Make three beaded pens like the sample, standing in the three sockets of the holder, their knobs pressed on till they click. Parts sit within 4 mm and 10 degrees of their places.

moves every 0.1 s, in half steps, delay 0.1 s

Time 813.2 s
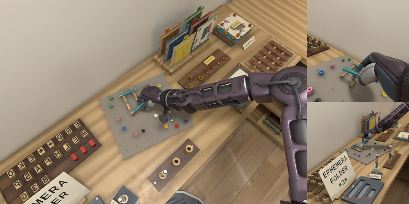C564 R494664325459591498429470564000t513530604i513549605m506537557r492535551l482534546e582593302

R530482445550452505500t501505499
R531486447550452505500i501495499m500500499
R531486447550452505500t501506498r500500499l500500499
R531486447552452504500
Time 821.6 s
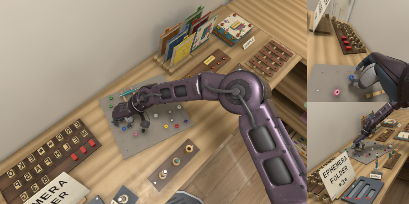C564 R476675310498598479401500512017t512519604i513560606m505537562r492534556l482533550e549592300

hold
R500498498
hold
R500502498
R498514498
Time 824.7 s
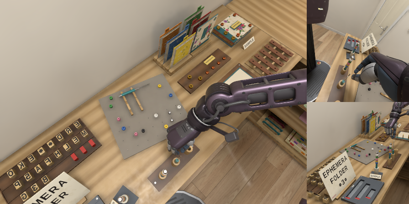C564 R522642280508598481408500461000t513531605i514548605m505537562r492534555l482533550e599573293

hold
R483508507500502500500t500494500i499506500
R463516519500504500500t500488500i499512500
R440528536500510500500
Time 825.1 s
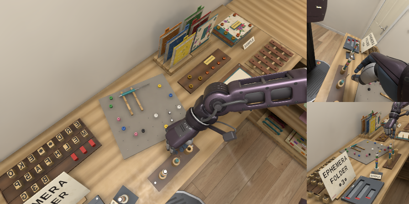C564 R519643282508598481407500462007t513526605i513553605m505537563r492534555l482533550e595574294

R423536547500516500500
R414542553500524500500
R412544553502530500500
R414548553502534500500
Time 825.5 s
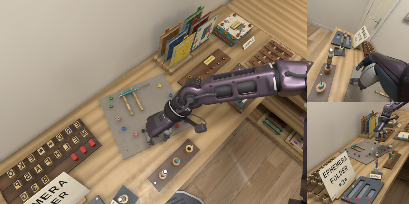C564 R503651292506598479403500476017t513519605i513559605m505537563r492534555l482533550e580578299

R416550551502534502500
R416554551502534502500
R418556550502532502500
R423564547502530500500
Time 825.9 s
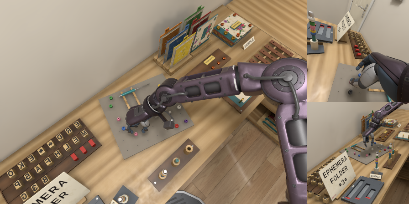C564 R486662303501598478400500499017t513519605i513559605m505537563r492534555l482533550e564585301

R433568541502526500500
R452562527502518502500
R474550515502512502500
R491528506
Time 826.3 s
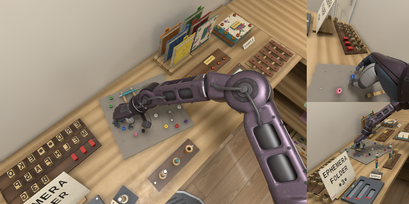C564 R476674309498598479401500512017t513519605i513559605m505537563r492534555l482533550e553595301

hold
hold
R500500498
hold
R498508498
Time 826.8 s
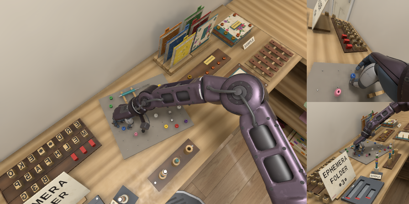C564 R475676310497598479401500513017t513519605i513559605m505537563r492534555l482533550e552596301

R498522498
R498526498
R500514498
R499504496
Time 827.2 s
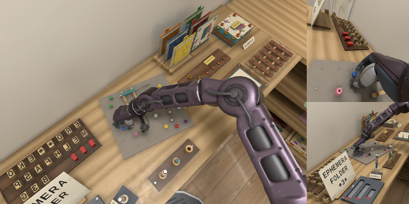C564 R475679310497598479401500513017t513519605i513559605m505537563r492534555l482533550e552599301

hold
hold
Rt500511500i501489500
Rt500505499i500496499m500500499
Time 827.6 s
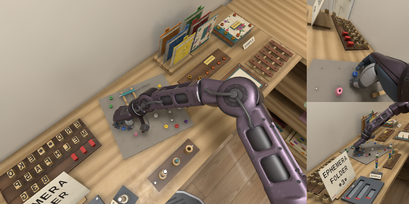C564 R475679310497598479401500513015t513520605i513558606m505537563r492534555l482533550e552599301

Rt500508499i500495499m500500497r500500498l500500498
Rt500508498i500496499
Rm500500497r500500497l500500498
Rt500505499m500500498l500501498
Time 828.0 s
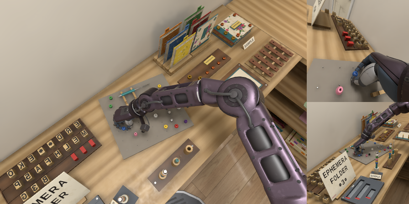C564 R475680309498598479401500513005t513527604i513552605m505537560r492534553l482533548e552599301

Rm500500498r500501498
hold
R500486498
R503464495
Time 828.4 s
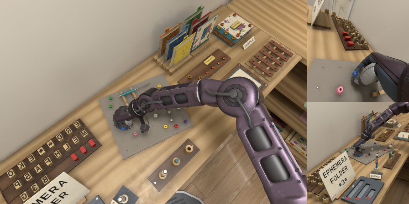C564 R475679309497598479401500513005t513527604i513552605m505537558r492535551l482534546e552599301

R517438491500496500500
R535414481500488500500
R558406473500480500500
R573410464500472500500
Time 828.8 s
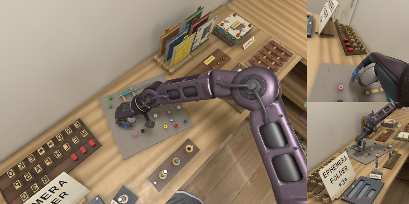C564 R482664306499598480400500506005t513527604i513552605m505537558r492535551l482534546e560586301

R584420458500468500500e595456496
R589428455498466500500
R592434450498466498500
R592440446498466498500
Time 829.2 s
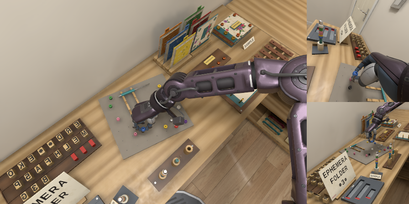C564 R500649298503598480401500484005t513527604i513552605m505537558r492535551l482534546e579578299

R592450438500468498500
R591462432500470500500
R579478432500476500500
R556494441498484498500
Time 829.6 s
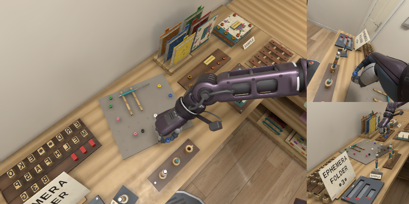C564 R518641285506598481406499465005t513527604i513552605m505537558r492535551l482534546e596574294

R531504458
R510504478
hold
R500500498
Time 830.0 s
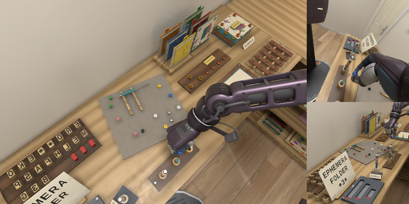C564 R522642280508598481408500462005t513527604i513552605m505537558r492535551l482534546e599573292

hold
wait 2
R502502489
R507504482
R505504485
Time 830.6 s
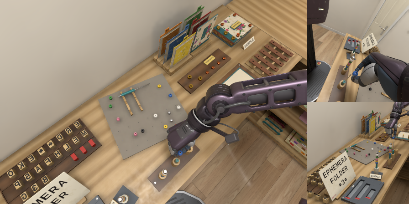C564 R523642278508598480408500462005t513527604i513552605m506537558r492535551l482534546e600573292

R502506491
R499510496
R498514498
R498524498
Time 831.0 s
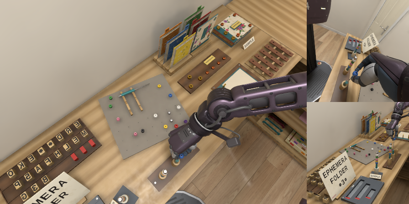C564 R523644277508598480408500462005t513527604i513552605m506537558r492535551l482534546e600574292

R500534498e498524511
R500544498e499536515
R500550500e497538515
R498552500
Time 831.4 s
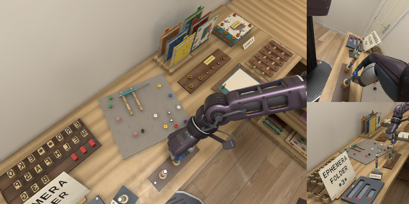C564 R523652278508598480408500462005t513527604i513552605m505537558r492535551l482534546e599580295

R498548498
R497536496
R500524498
R500512498i500496499
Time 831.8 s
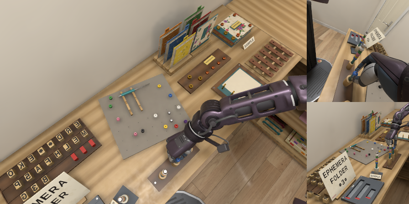C564 R523660278508598480408500462005t513527604i513552605m505537558r492535551l482534546e596584297

R500504498
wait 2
Rt500502500i500499500
Rt500494502i499508502
Rt500482502i499521502m500500502r500500501
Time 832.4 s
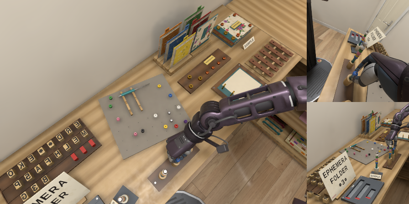C564 R523661278508598480408500462005t513527604i513552605m506537558r492535551l482534546e596584297

Rt500469500i499528500r500500502l500500501
Rt500469498i500525498
Rt500479497i501518497m500500503l500500501
Rt500490498r500500502l500500501
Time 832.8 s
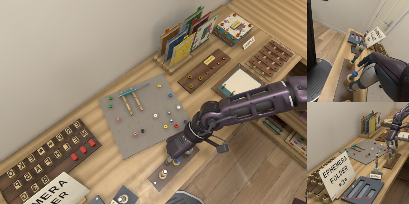C564 R523661278508598480408500462051t513496605i512582606m505537560r492535553l482534547e596584297

Rt500496499l500500501
Rl500500501
R496496509t500508500i500492499r500499501l501499502
R487490527t500512496i500488494
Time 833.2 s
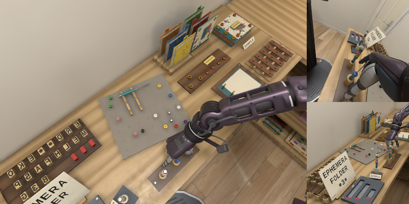C564 R523661278508598481408500462057t513492604i513585605m505537562r492534555l482534549e596584297

R482488544498504511500t500511494i500487489
R480492557491512530500t500513487i500489488
R487498561490522545500t500512490i500490493
R493506560494534552500t500511493i501490497
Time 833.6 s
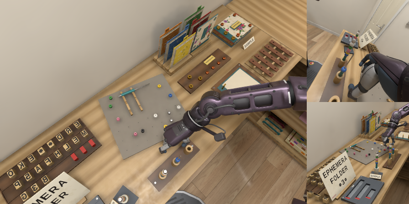C564 R519659289489597476407482469031t513509593i513568593m505537562r492534555l482533550e603594296

R496512554501544547500t501509497i501491499
R495518550505554538500t501505499
R492524546510560522500
R490530545511564506500
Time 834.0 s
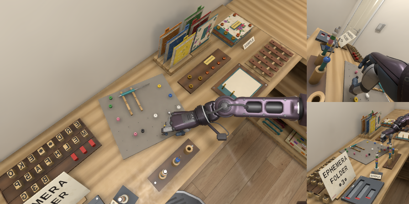C564 R517662300458590489409458501019t514517590i514559592m505537562r492534555l482533550e614606290

R485532539508562488500
R485536538505556471500e399394548
R491544536500546457500t500498500e378400546
R494552534494534448500t499498500i500497499m500500499r500500499l500500499e380434533
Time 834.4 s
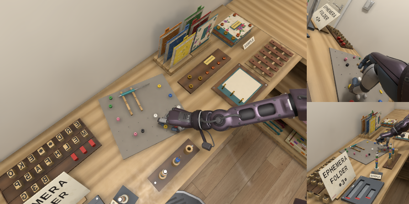C564 R515670309472596506410472535019t514517590i514559592m505537562r492534555l482533550e598591298

R494550523491522453500t500501500i500499500m500500501r499500500l500500501e401468523
R494546509492512467500t500503500l500500501e425492514
R496532501494506481500t500501500m500500501l500500501e457502508
R498516498t500502499i500498499m500500498r500500499l500500498
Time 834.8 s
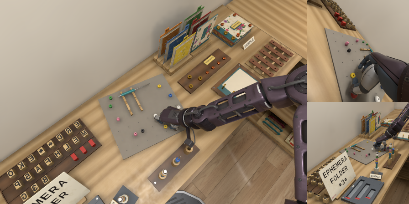C564 R516680312497600502411497546017t514518591i514558592m505537563r491534555l482533550e583587301

Rt501502500i500501500m500499500r501500500l500500499
hold
Rm500500501r500500501l500500501
R498500498
R500510498
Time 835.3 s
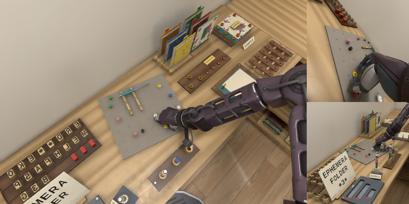C564 R515680312498600501411497546015t515520591i514559592m506536563r492534556l482533550e582588301

R500518498
R502518498e509524502
R500510498e513520502
hold
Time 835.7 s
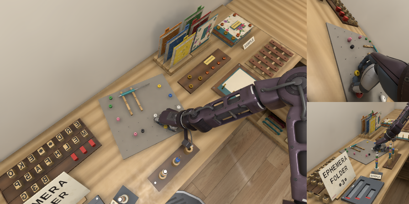C564 R516683312498600501411497546015t515520590i514559591m506537563r492534556l482533550e584591302

R500504498
Rt499500500
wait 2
Rt500505501i500495501
hold
